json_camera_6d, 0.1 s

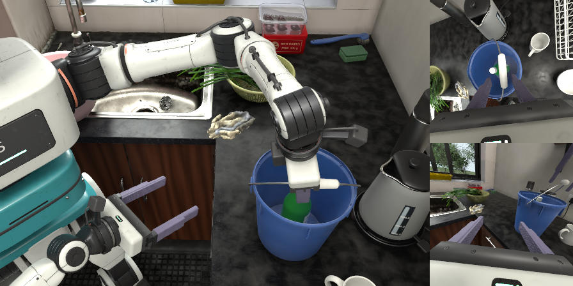R -89 123 862, 70 -31 64, 69 53 -50, 104. L 168 76 744, 21 45 87, 3 88 -47, 58. Camera 889, 0 -68 -73
{"right": {"position": [-0.089, 0.123, 0.862], "rotation": [0.187, -0.790, -0.584, 0.689, 0.529, -0.495], "gripper": 0.104}, "left": {"position": [0.168, 0.076, 0.744], "rotation": [0.978, -0.123, -0.169, 0.031, 0.884, -0.466], "gripper": 0.058}}

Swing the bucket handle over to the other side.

{"right": {"position": [-0.089, 0.123, 0.863], "rotation": [0.187, -0.790, -0.583, 0.689, 0.529, -0.495], "gripper": 0.104}, "left": {"position": [0.166, 0.108, 0.747], "rotation": [0.978, -0.122, -0.171, 0.030, 0.888, -0.459], "gripper": 0.058}}
